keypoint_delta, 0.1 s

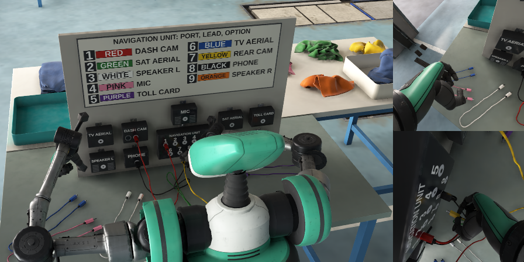R -21 1188 1492, -87 48 10, 49 86 13, 2, tips 18 34 106, 19 57 108, 6 45 63, -10 44 55, -22 42 50. L -356 1025 1238, 37 91 21, 88 -26 -40, 12, tips 17 -28 107, 17 -66 108, 6 -44 75, -10 -40 66, -22 -39 59. Base. Camera 1272, 2 57 82, 100 -3 0

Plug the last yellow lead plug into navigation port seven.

R496501516503507488499499487t500509495i501490494m500500500r500499500l500500500 L500500500496501502504499499t500500500i499499500m500500500r500500500l500499500 B500500500
